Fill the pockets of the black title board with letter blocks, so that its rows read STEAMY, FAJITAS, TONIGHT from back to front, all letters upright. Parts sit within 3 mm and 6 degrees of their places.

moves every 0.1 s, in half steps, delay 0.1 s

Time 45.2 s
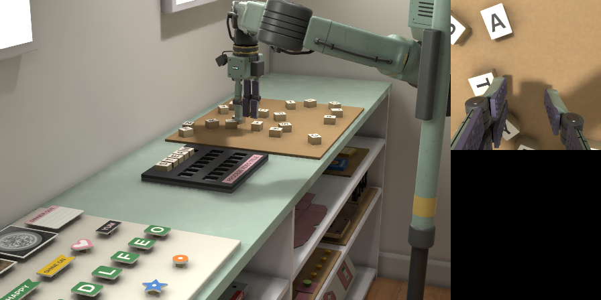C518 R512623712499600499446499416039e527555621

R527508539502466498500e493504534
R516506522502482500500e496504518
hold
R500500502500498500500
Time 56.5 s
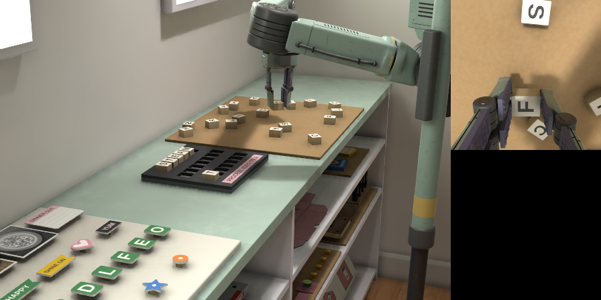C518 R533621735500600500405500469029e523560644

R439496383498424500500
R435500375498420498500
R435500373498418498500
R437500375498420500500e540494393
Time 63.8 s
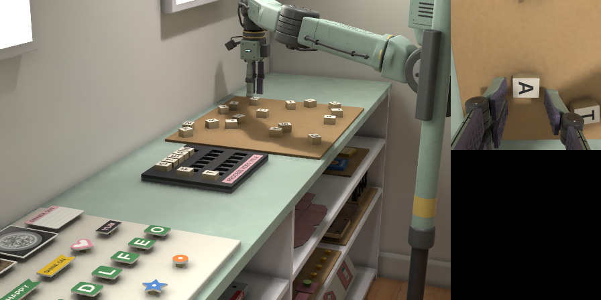C518 R519626786500600500462500407039e541567699

R500518500500500500461
R500508500
hold
hold
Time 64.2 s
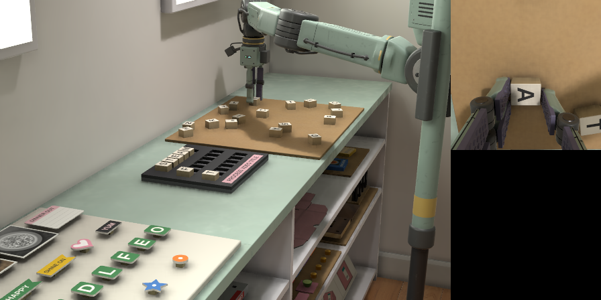C518 R518630786500600500462500407030e541569699

hold
hold
R500496500
R500482500
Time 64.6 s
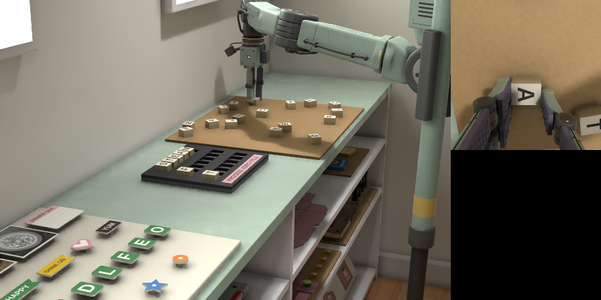C518 R518630786500600500462500407029e541569699

R500464498500502500500
R498456488500504500500
R493460472500508500500
R483468444500516500500
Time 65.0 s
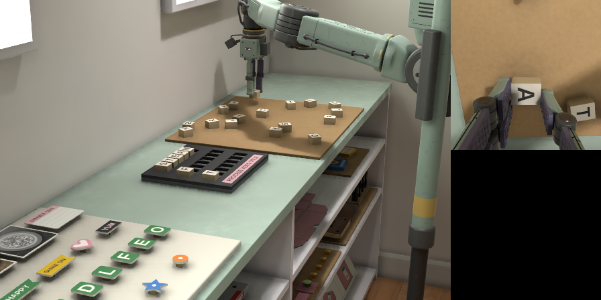C518 R518623785500600500460500408029e540566698

R478478417500524498500
R470488391500530498500
R469498377498536498500
R467500371498538498500
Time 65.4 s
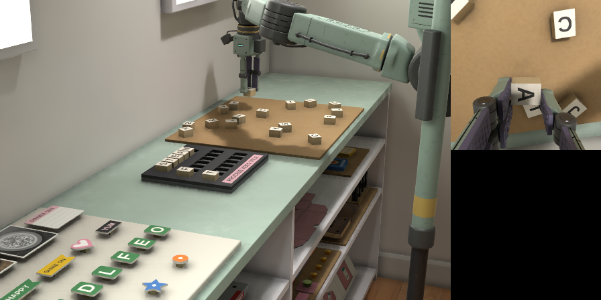C518 R513619766499600500444500417029e531561681

R469500375498536498500
R467500371498536498500
R467502369498538498500
R467500373498538498500
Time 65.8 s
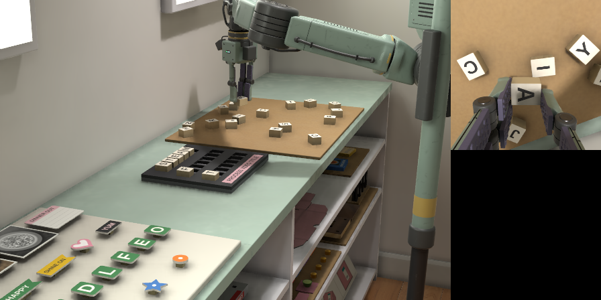C518 R507619740499600500425500434029e524559654

R467502371498538498500
R467500373498538498500
R469500373500536500500
R467500373500536500500e522514390
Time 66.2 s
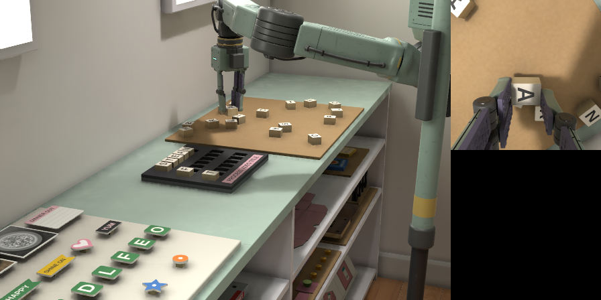C518 R500619714500600500410500457029e524560629

R467500373498538498500e526520399
R467502375498538498500e532516407
R467502371498536500500e540512405
R467500371498536500500
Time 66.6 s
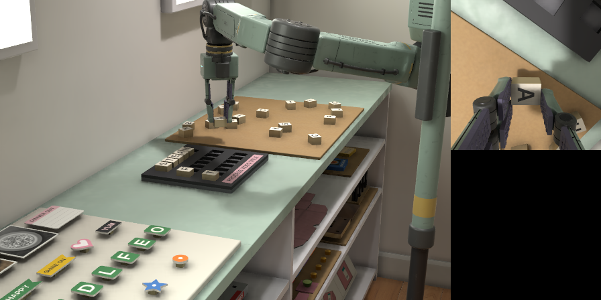C518 R494619688500600501402500483029e530563608

R467500373498538500500
R469504377500536500500
R469506375500536500500
R469510375498536500500
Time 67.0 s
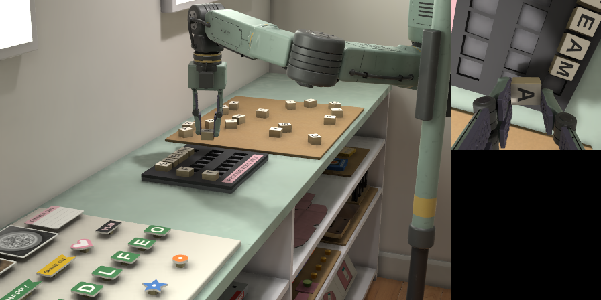C518 R487619661500600501400500509029e540566590

R469512381498534500500
R474514401498530500500
R480516422498524500500
R487514446498516500500
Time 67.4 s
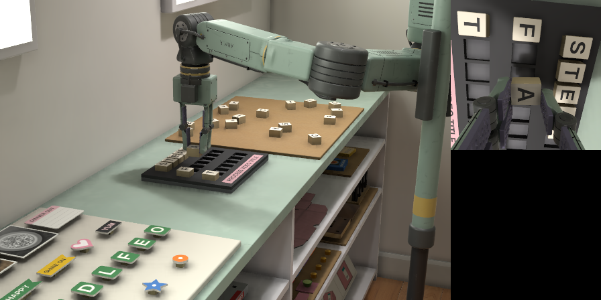C518 R482622638500600500405500532029e548569579

R491508468500508500500
R496502486500504500500
R498500496
hold
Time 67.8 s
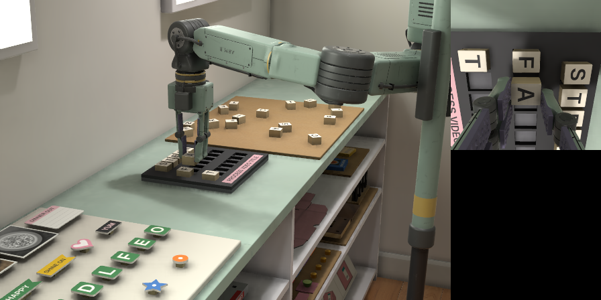C518 R480624632500600500407500537029e551571577

hold
R500512500
R500524502
R500526502
R500518502
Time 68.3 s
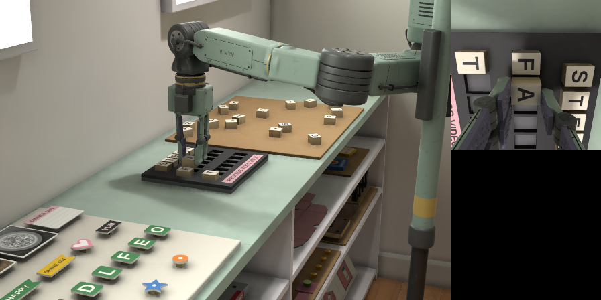C518 R480626632500600500407500537029e551572577

R500512500
R500510500
R500510500
hold
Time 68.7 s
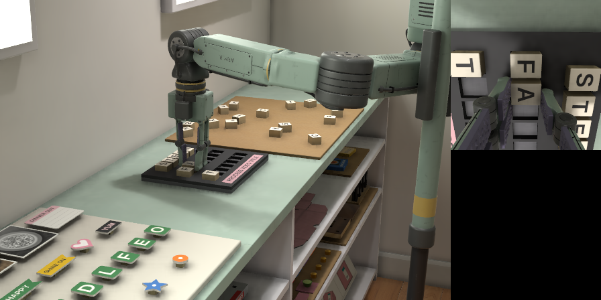C518 R480629632500600500407500537029e551573576

hold
hold
R500500500500500500510
hold
hold
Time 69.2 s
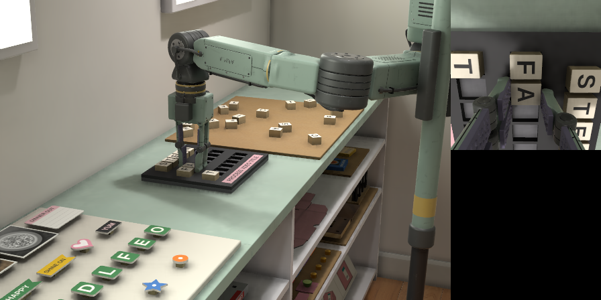C518 R480629632500600500407500537031e551573576

hold
R500492500
R500478500
R504468506500502500500
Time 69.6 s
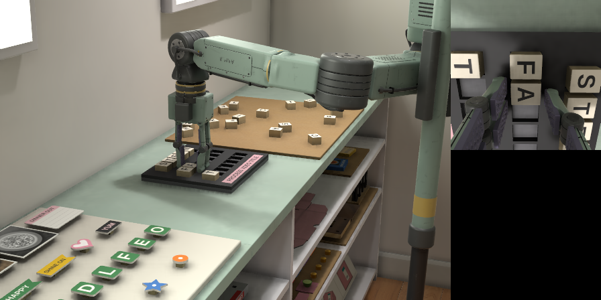C518 R480629632500600500407500537039e551573576

R512466516500504500500
R527470539500506500500
R545476565500510500500
R560484587500512500500
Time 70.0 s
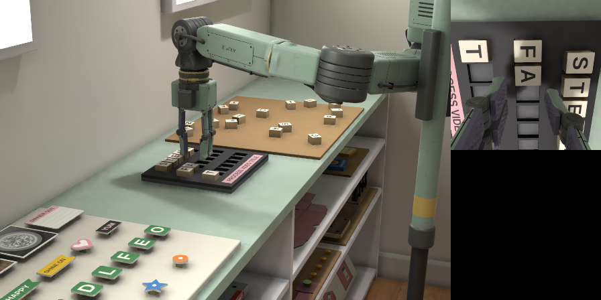C518 R483622636500600500408500540039e551570577

R574494604500514500500
R580500612500516500500
R581500616500518498500
R581500616502518498500
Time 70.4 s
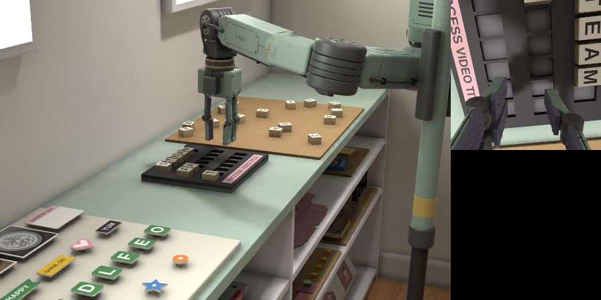C518 R497620656499600500413500548039e547567581

R579500614502518500500
R579500614500518500500
R581500614500516498500
R583500618502516498500e448500591
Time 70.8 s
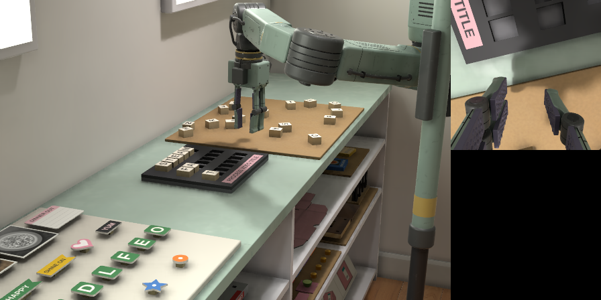C518 R513620680499600499420500559039e537565593

R581500616502516498500e452498601
R581500616502518498500
R579500614500518500500
R581500616502518500500
